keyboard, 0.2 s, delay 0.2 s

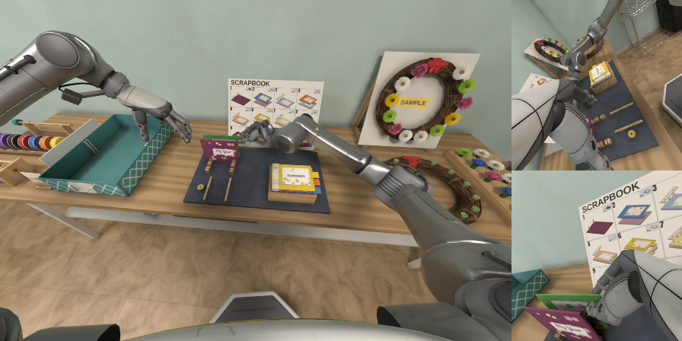R -60 443 574, -84 54 8, 9 -1 100, 5, tips 16 36 134, 17 66 135, 7 47 80, -11 44 71. L -266 318 412, 0 100 0, -100 0 -8, 104, tips 9 10 133, 25 -113 135, 7 -112 135, -11 -44 71. Base. Head -3 48. Camera 565, 0 75 67, 100 0 0

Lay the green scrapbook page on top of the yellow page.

R> x5 thumb 0 2 0 index 0 -3 0
